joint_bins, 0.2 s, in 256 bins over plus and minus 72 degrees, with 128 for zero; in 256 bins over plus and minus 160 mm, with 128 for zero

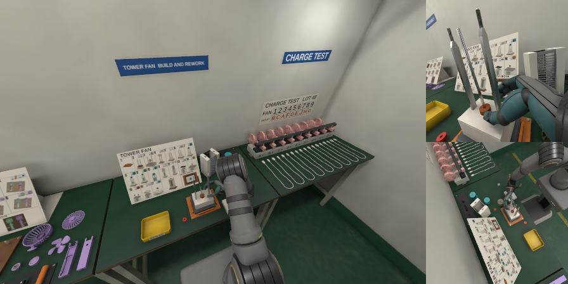R joints 6 55 -27 113 106 89 -96, 455 -6 97, 1 87 -50, 98 8 15, 35, tips 12 16 104, 20 63 105, 5 63 105. Torso joints 569. Base. Camera 21 127 776, 75 -29 -60, -36 -93 0

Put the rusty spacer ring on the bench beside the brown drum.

127 129 130 129 130 127 126 109 128 128 128 128 128 128 128 128 128 128 128 128 128
